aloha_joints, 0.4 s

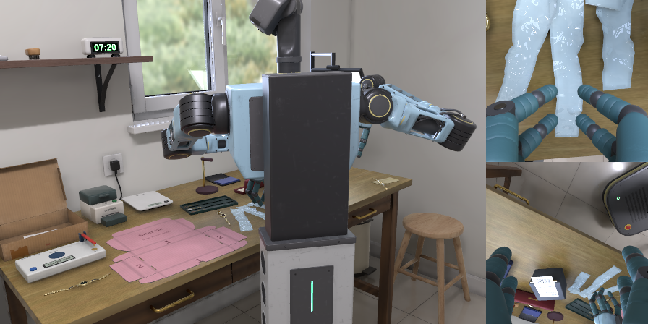R joints -7 70 23 134 -95 101 67, 363 -319 249, 17 14 -97, -87 49 -8, 112, tips 19 -66 131, 19 66 131, -19 66 131, -19 -66 131. L joints 63 20 -86 96 -116 87 12, 412 13 63, 0 0 -100, 45 -89 0, 20, tips 19 19 131, 19 -18 131, -19 -18 131, -19 18 131. Torso joints 691. Base. Camera -1059 274 584, 96 -13 -25, -14 -99 -3
[1.099, 0.342, -1.496, 1.667, -2.023, 1.524, 0.215, 0.18, 0.019, 0.019, 0.131, 0.019, -0.018, 0.131, -0.019, -0.018, 0.131, -0.019, 0.018, 0.131, -0.129, 1.218, 0.398, 2.342, -1.650, 1.770, 1.171, 1.00, 0.019, -0.066, 0.131, 0.019, 0.066, 0.131, -0.019, 0.066, 0.131, -0.019, -0.066, 0.131, 0.691, 0.000, 0.000, 0.000]

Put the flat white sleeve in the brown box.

[1.066, 0.325, -1.510, 1.622, -2.054, 1.491, 0.267, 0.20, 0.019, 0.019, 0.131, 0.019, -0.018, 0.131, -0.019, -0.018, 0.131, -0.019, 0.018, 0.131, -0.129, 1.217, 0.398, 2.343, -1.650, 1.770, 1.171, 1.00, 0.019, -0.066, 0.131, 0.019, 0.066, 0.131, -0.019, 0.066, 0.131, -0.019, -0.066, 0.131, 0.691, 0.000, 0.000, 0.000]
